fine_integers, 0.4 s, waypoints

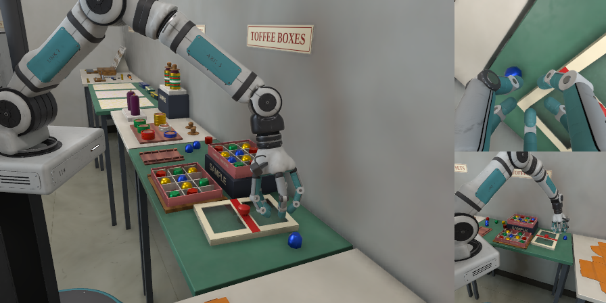R 707 -78 77, 18 -21 -96, -23 94 -25, 41, tips 0 -29 147, 28 -9 146, 17 23 147, -17 23 146, -27 -9 147. Base. Camera 631 -783 473, -6 94 -34, 100 8 3
70712,-7805,7689,-3722,29417,-3464,4137,0,-2914,14691,2774,-920,14644,1689,2298,14661,-1667,2299,14632,-2725,-859,14685,0,0,0

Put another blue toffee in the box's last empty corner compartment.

74207,-10118,6152,-3588,28924,-3305,4132,0,-2918,14688,2783,-933,14639,1705,2301,14657,-1666,2287,14627,-2738,-852,14681,16,12,-2
